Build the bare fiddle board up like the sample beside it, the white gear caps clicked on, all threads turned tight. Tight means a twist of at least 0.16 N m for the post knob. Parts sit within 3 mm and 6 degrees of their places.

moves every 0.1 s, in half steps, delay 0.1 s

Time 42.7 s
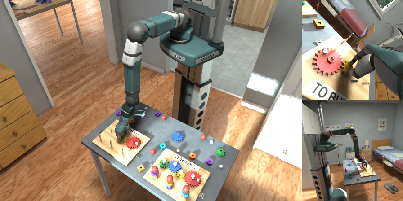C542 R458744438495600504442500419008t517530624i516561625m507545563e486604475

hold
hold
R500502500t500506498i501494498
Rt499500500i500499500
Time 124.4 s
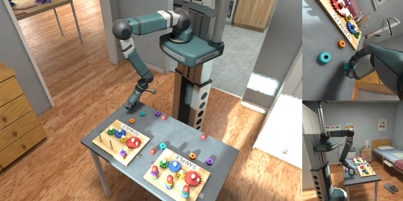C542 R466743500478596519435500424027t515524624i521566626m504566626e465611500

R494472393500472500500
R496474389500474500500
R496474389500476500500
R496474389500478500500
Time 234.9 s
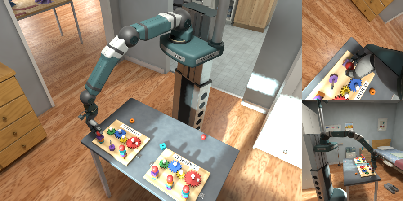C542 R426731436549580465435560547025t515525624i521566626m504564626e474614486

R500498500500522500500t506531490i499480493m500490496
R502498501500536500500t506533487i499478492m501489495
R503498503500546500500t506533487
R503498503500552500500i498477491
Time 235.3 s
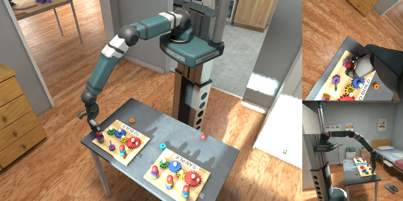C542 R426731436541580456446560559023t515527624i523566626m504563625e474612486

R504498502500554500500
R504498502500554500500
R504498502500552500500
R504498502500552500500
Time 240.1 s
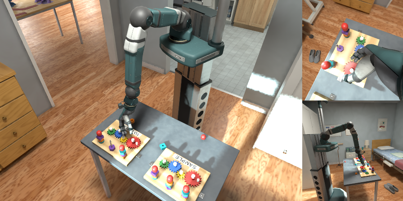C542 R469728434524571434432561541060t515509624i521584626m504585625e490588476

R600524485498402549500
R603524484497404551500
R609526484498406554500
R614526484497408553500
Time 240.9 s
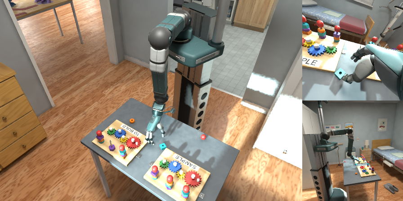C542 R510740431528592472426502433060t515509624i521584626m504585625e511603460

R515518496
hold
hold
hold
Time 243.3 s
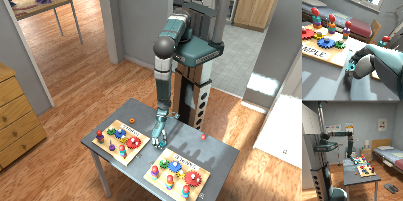C542 R515747429528592473431500428025t514525624i522565626m504565625e515613458

R438446497500514500500
R415452496500518500500
R398460495500522500500
R391468494500522500500
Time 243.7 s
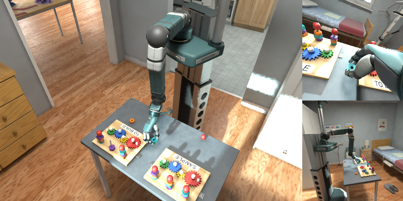C542 R501736427524592470423500436025t514525625i521565626m504565625e508602462

R387472494500522500500
R386472496500522500500
R386472496500520500500
R386472496500520500500
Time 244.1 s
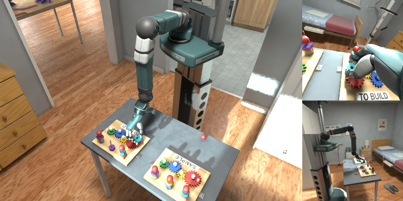C542 R478730426520592467414500449025t514525625i521565626m504565625e497596469

R386472496500518500500
R388472497500516500500
R399478497500514500500
R413486499500512500500
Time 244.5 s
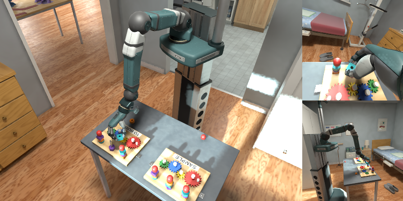C542 R455724424516592465408501461025t514525625i521565626m504565625e489593476

R441502500499508502500
R467514501499504502500
hold
R497506503
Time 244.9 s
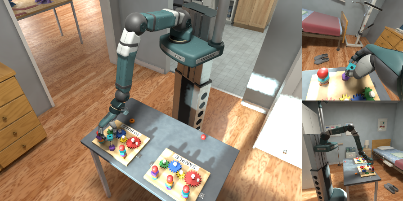C542 R444725423514592464406500465025t514525625i521565626m504565625e484595478

hold
hold
R500500496
R501502492
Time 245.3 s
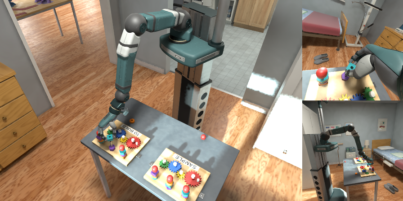C542 R444726423513592464406500465025t514525625i521565626m504565625e484596479

R501502494
R501504498
R500512500
R500522500
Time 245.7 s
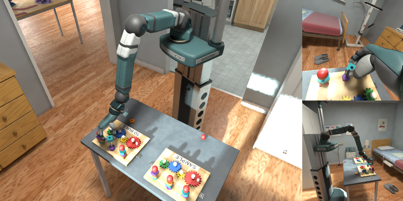C542 R444726422513592464406500465025t514525625i521565626m504565625e484597478

R500526500
R500524500
R502516501
hold
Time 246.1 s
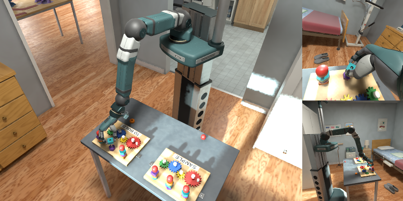C542 R444731422514592464406500465025t514525625i521565626m504565625e483601477

hold
Rt503515496
R500500500502498501500
R501504498511488505500
R502510496520476509500
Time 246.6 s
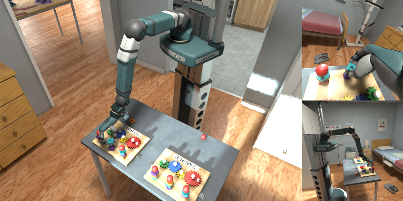C542 R444732422514592464406500465025t515525625i521565626m504565625e483602477

R502514494524470510500
R502514494521470511500
R503514497519470512500
R503514497519470512500
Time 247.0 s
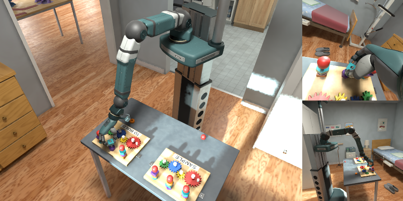C542 R444734422512597481415500448025t516525624i521565626m504565625e484603477

R503516497519470512500
R503514497516470513500
R505516498515470515500
R505516498515470515500
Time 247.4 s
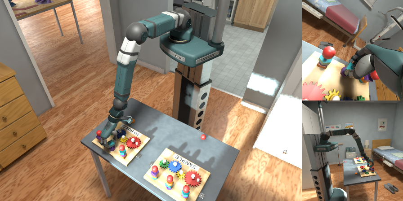C542 R445737422505600495428500430025t516525624i521565626m504565625e485605475

R504516500513470516500
R504516500511472516500
R504520500507482509500t500515497
R502520501
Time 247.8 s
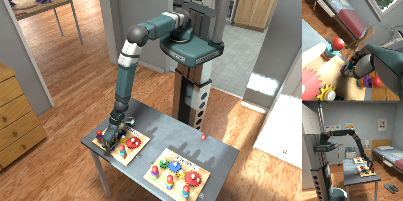C542 R445740422493600505445500417025t516525624i521565626m504565625e486608474

R500514500
R500506500500500500500
hold
hold
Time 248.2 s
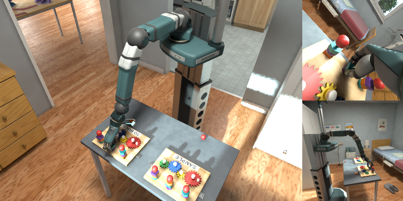C542 R445743422491599506447500415025t515525625i521565626m504565625e486610474

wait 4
R499504502t500512497i500493498m501497499
Rt500504499i500498499m500499499
R500504500t500499500i500501500m500501500
R500500500t500497500i500503500m499503500
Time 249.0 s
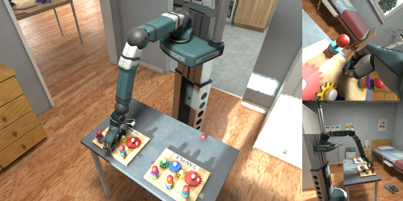C542 R445743422491599506447500415026t515524625i521565625m504565625e486610474

R500486500t500495500i500505500m500505500
R500466500t501485499i500518499m500517500
R500440500t500488500i500516500
R501426503t500492500i500511500m500511500
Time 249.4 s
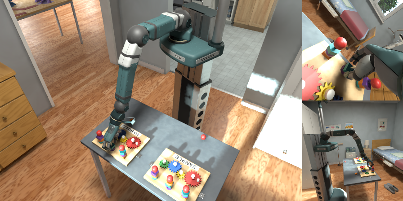C542 R445739422491599506447500415046t515515625i521576625m504576625e486607474

R506432516500502500500t500499500
R511450531498504499500
R520474550499506497500
R526492566499510497500
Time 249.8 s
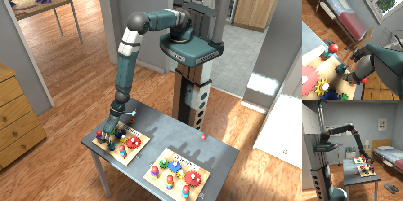C542 R447726426491599505446499416057t515511624i521583626m504583625e487594477

R533512584498512495500
R537526595498516495500
R539538600496518494500
R539542602495518496500
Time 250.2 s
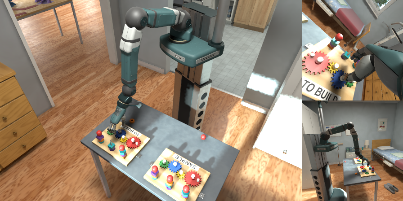C542 R454729444495600504438500422057t515511624i521583626m504583625e485590480

R539542602495520496500
R539542602496520494500
R536540597498520495500
R533536589497518497500
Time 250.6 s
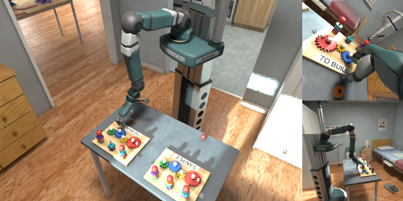C542 R463738465499600501427500432057t515511624i521583626m504583625e479596483

R525528568499514497500
R516518544501508498500
R507510523
hold
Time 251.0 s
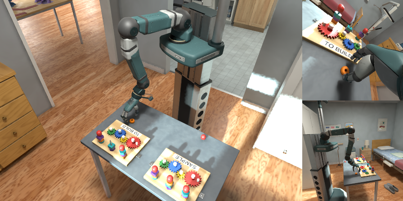C542 R468743477500600500421500438057t515511624i521583626m504583625e474603487

R499500502500500500500
hold
R500502500t500506500i500495500m500495500
R498514499
R498528499i500495500m500495500
R498534499t500504500i500495500m500495500
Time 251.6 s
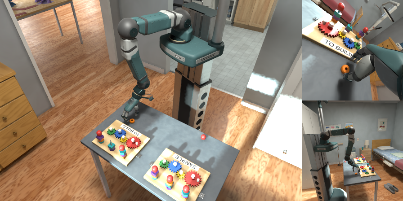C542 R468744478500600500421500438049t515515624i521579626m504579625e474605487

R498534499t500504500i500495500m500495500
R500526500t500504500i500495500m500495500
R500516500t500504500i500494500m500495500
R500508500t500504500i500494500m500495500
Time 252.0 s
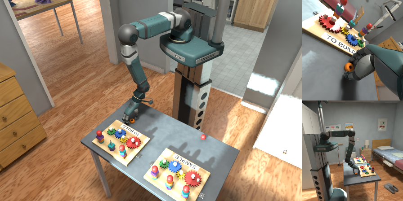C542 R467751478500600500421500438039t515519625i521574626m504574625e473612487

Rt500504500i500494500m500495500
Rt500504500i500494500m500495500
Rt500505500i500494500m500495500
Rt499500500i500499500m500498500
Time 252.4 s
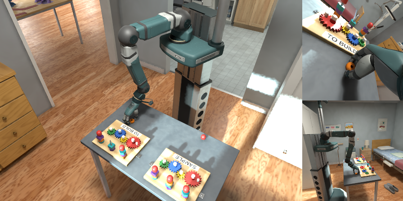C542 R467752477500600500421500438029t516523625i521567626m504568625e473613487

Rt500506499i500497499
Rt501511498i500494498m501498499
R500498500t501515496i499491497m501496498
R500486500
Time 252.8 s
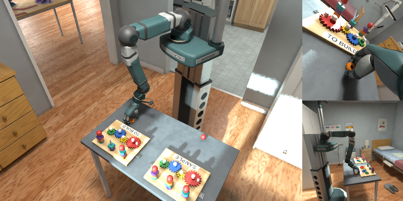C542 R467752478500600500421500438027t515524625i521566626m504567626e473613487

R497472497t501515496i499490497m500494498
R489458480500498500500
R483450460500494500500
R472450433500490500500
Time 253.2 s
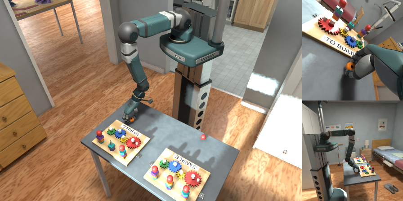C542 R467747476500600500422500438026t515525624i521565625m504567625e474607487

R463456414500488500500
R458458405500488500500
R457460403500490500500
R458460401500490500500
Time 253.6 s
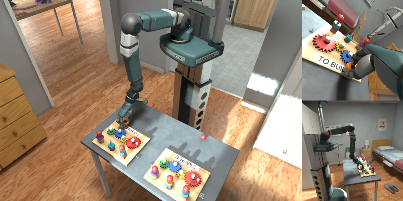C542 R459737460500600500427500432026t515525624i521565625m504567625e479596483

R458460401500492500500
R460460402498492499500
R459462404497492501500
R463470414499494502500
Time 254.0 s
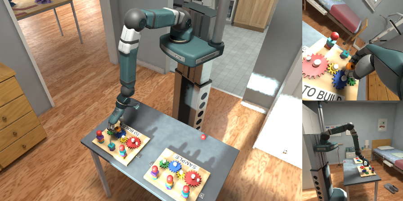C542 R451729439501600500431501427026t515525624i521565625m504567625e484591480

R469480430500494500500
R481498453
R490510474
R496512489
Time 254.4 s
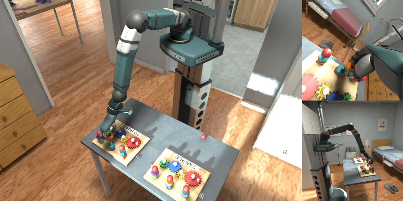C542 R444725424500600501434501425026t515525624i521565625m504567625e486593478

hold
hold
hold
R502502501
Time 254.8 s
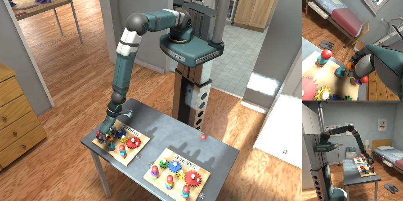C542 R444726423500600500434500425026t515525624i521565625m504567625e486595477

R502506501
R502516501
R500522500
R500526500
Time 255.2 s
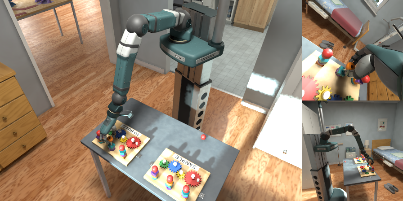C542 R444729423500600500434500425026t515525624i521565625m504567625e486596477

R502524501
R500514500
hold
hold
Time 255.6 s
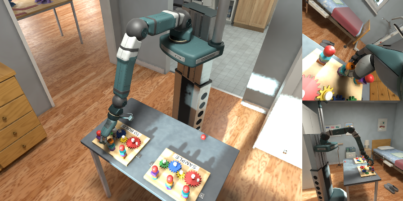C542 R444733423500600500434500425026t515525624i521565625m504567625e485600476

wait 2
R500516500
R500530500
R500530500
R500518500
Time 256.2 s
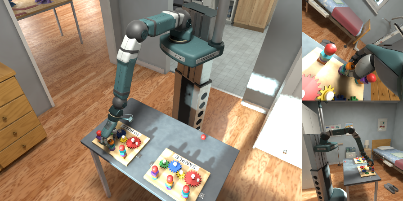C542 R444736423500600500434500425026t515525624i521565625m504567625e485603476

R502508501
hold
R500500500
hold
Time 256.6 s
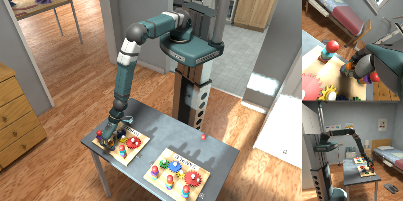C542 R444738423500600500434500425026t515525624i521565625m504567625e485606475

Rt501511498i500493499m500496499
R500500500t500504500i500498500m500499500
R500502500t500499500i500501500m500501500
Rt500497500i500503500m500503500
R500498500t500495500i500505500m500505500
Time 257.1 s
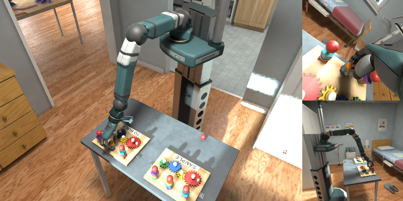C542 R444738423500600500434500425028t515524625i521566626m504567626e485606475

R500484500t500488499i500515499m500514499
R500468500t500491500i500512500m500511500
R506454502500498500500t500495500
R514446504
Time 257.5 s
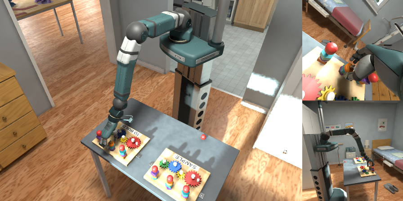C542 R444735423500600500434500425049t515514624i521578625m504579625e485603476

R529450504500496500500
R545462507502492501500
R568478510502488501500
R584488513501484503500
